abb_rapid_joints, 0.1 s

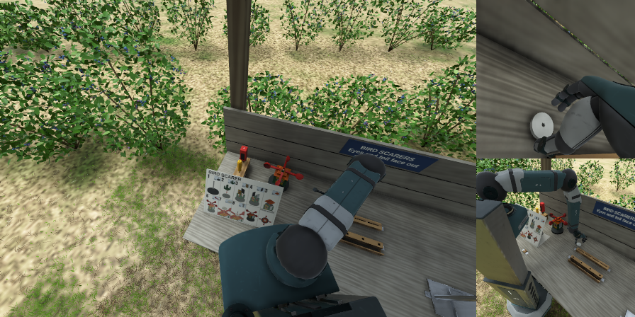R joints 58 83 88 -28 0, 365 -459 45, 1 0 -100, 52 -85 0, 62, tips 15 8 125, 22 86 126, 4 85 125. Torso joints 907. Base. Camera 13 160 1051, 59 -11 -80, -17 -98 0
MoveAbsJ [58.0,82.7,87.7,-27.6,0.4], vmax, fine, tool0;
g_MoveTo 62.2;
Set_thumb [15.0,8.2,124.5];
Set_index [21.6,85.6,125.9];
Set_middle [4.3,85.1,125.4];
Set_torso [907.1];
Set_base [0.0,0.0,0.0];

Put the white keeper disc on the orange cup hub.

MoveAbsJ [58.0,83.5,87.0,-27.6,0.4], vmax, fine, tool0;
g_MoveTo 62.3;
Set_thumb [15.1,8.0,124.3];
Set_index [21.6,85.8,125.9];
Set_middle [4.4,85.2,125.4];
